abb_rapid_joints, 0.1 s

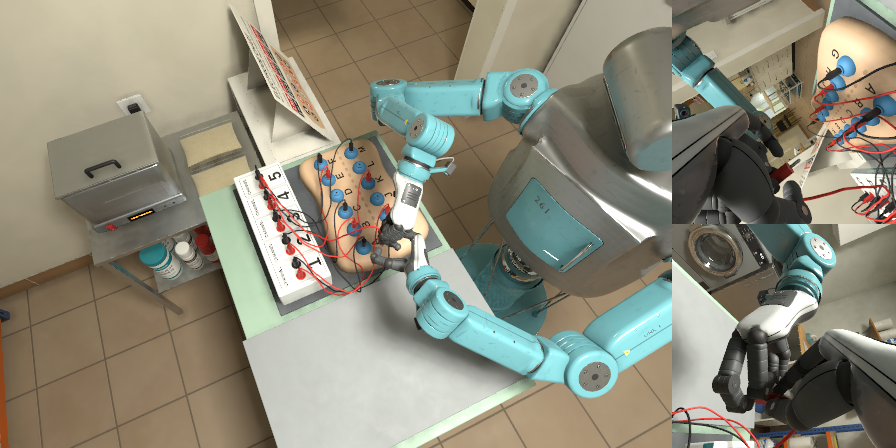R joints 73 49 -42 129 57 -82 9, 500 -170 1128, 47 -13 -88, 61 77 21, 0, tips 15 36 124, 16 57 125, 7 44 65. L joints 76 3 -56 71 111 -63 -136, 505 -173 1104, 39 -86 -33, 92 38 10, 19, tips 17 -23 106, 18 -71 107, 7 -43 69. Torso joints 302. Base. Camera 757 87 1896, -22 -39 -89, -83 56 -3
T_ROB_R: MoveAbsJ [73.3,48.7,-42.5,129.4,56.6,-81.9,8.8], vmax, fine, tool0;
T_ROB_R: g_MoveTo 0.0;
T_ROB_R: Set_thumb [15.2,36.2,123.9];
T_ROB_R: Set_index [15.9,57.2,125.2];
T_ROB_R: Set_middle [6.8,43.8,64.6];
T_ROB_L: MoveAbsJ [76.2,2.8,-55.5,70.7,110.9,-63.4,-136.0], vmax, fine, tool0;
T_ROB_L: g_MoveTo 19.0;
T_ROB_L: Set_thumb [17.2,-23.1,106.1];
T_ROB_L: Set_index [18.0,-71.4,107.4];
T_ROB_L: Set_middle [6.8,-42.9,69.1];
Set_torso [302.3];
Set_base [0.0,0.0,0.0];

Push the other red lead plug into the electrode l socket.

T_ROB_R: Set_thumb [17.9,56.7,116.0];
T_ROB_R: Set_index [19.8,36.4,116.4];
T_ROB_R: Set_middle [6.7,43.7,64.3];
T_ROB_L: g_MoveTo 24.1;
T_ROB_L: Set_thumb [16.5,-19.4,106.7];
T_ROB_L: Set_index [16.7,-74.4,107.6];
T_ROB_L: Set_middle [5.8,-43.5,73.5];
